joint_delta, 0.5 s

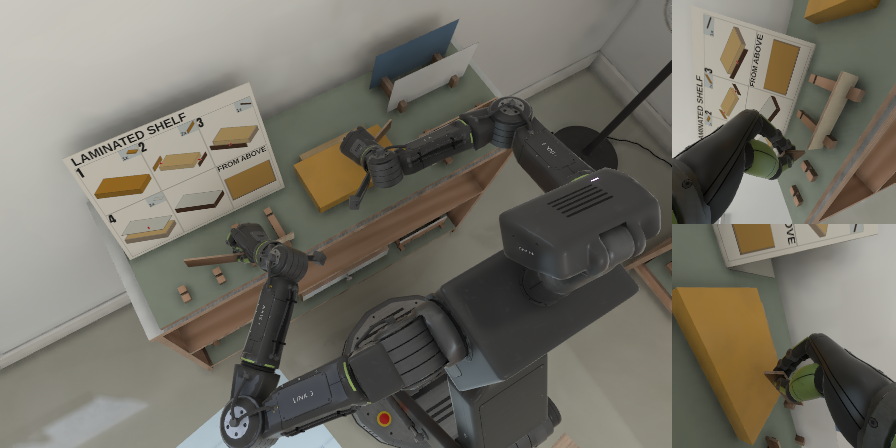R joints 73 11 -91 97 26 -96 52, 513 -12 114, 20 -49 -85, 93 37 0, 0, tips 15 38 124, 23 53 126, 6 55 125, -10 43 56, -22 42 51. L joints 8 62 -22 129 18 -78 20, 428 368 104, 14 52 -84, -97 26 0, 0, tips 14 -36 124, 24 -50 125, 7 -54 125, -10 -41 58, -21 -40 53. Torso joints 437. Base. Camera 24 417 1222, 30 -23 -93, -50 -86 5

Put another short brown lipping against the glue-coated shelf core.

R515671459688485650400499t502512496i498492497m500495498r500500500l500500500 L523504447540556606369499t503487496i499503498m499505498r500499499l500498499 T499 B500500500
